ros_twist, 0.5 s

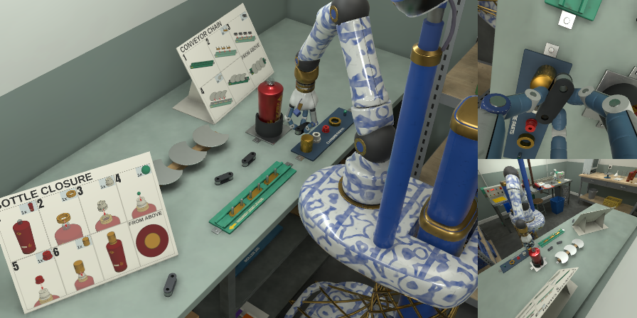R 388 -200 99, 0 -1 -100, 97 -23 0, 21, tips 0 -20 146, 15 10 144, -14 11 145. Base. Camera -360 1182 1253, 45 -62 -64, -81 -59 0

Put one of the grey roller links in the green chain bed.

twist: {linear: {x: -0.021, y: 0.219, z: -0.035}, angular: {x: 0.00, y: 0.00, z: 0.31}}
gripper: {position: 0.005}
thumb: {thumb_x: 0.000, thumb_y: 0.002, thumb_z: 0.000}
index: {index_x: 0.000, index_y: 0.000, index_z: 0.000}
middle: {middle_x: 0.002, middle_y: -0.005, middle_z: -0.002}
cmd_vel: {linear: {x: 0.000, y: 0.000}, angular: {z: 0.000}}
